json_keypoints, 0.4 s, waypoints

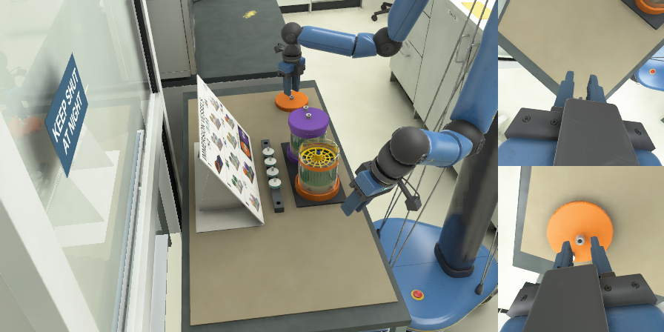R 500 -341 66, 0 0 -100, 81 58 0, 32. L 488 436 219, 38 -20 -90, -84 -48 -24, 25. Base. Camera 765 1216 1026, -4 -77 -64, -99 10 -5
{"right": {"points": [499.8, -340.6, 185.9, 478.6, -356.0, 65.9, 520.7, -325.7, 65.8]}, "left": {"points": [442.7, 460.4, 326.9, 469.4, 425.2, 213.2, 507.0, 446.8, 224.1]}, "base": [0.0, 0.0, 0.000]}

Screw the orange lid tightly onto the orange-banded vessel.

{"right": {"points": [498.8, -343.1, 158.4, 477.6, -358.5, 38.5, 519.8, -328.3, 38.4]}, "left": {"points": [442.7, 460.2, 327.0, 469.4, 425.0, 213.2, 507.0, 446.6, 224.1]}, "base": [0.0, -0.1, 0.000]}
